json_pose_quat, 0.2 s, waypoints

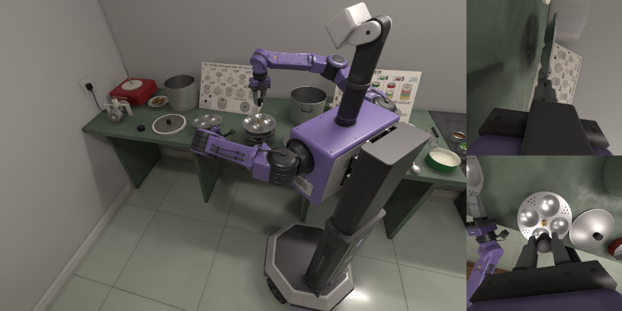R 538 -28 248, 0 0 -100, -31 -95 0, 30. L 716 158 68, 91 -38 -15, 14 -6 99, 3. Base. Camera -289 617 871, 63 -36 -69, -54 -84 -6
{"right": {"position": [0.538, -0.028, 0.248], "rotation": [0.001, -0.988, 0.155, -0.001], "gripper": 0.030}, "left": {"position": [0.716, 0.158, 0.068], "rotation": [0.542, 0.633, 0.420, 0.360], "gripper": 0.003}, "base": [0.000, 0.000, 0.000]}

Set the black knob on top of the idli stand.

{"right": {"gripper": 0.000}, "left": {"position": [0.710, 0.156, 0.081], "rotation": [0.556, 0.639, 0.401, 0.349], "gripper": 0.000}}
